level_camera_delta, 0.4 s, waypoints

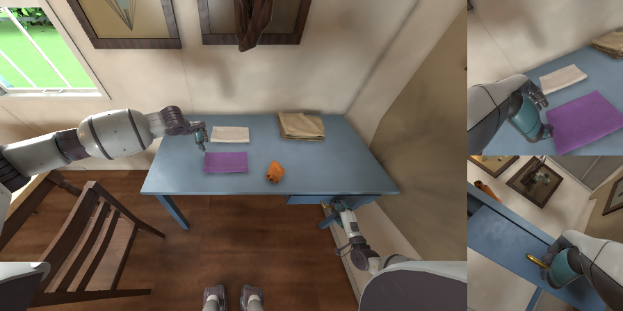R 547 838 334, 0 58 81, 0 -81 58, 0, tips 22 52 151, 31 67 153, 7 68 152. L -153 571 556, 20 98 -7, 2 -7 -100, 44, tips 21 -26 153, 30 -90 155, 6 -90 155. Base. Head 0 50. Camera 1544, 0 77 64, 100 0 0

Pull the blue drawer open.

R499497460500500500500t503519491i498486494m500496498 L499500499500500500501t500500500i500500500m500500500 B500500500 E500500
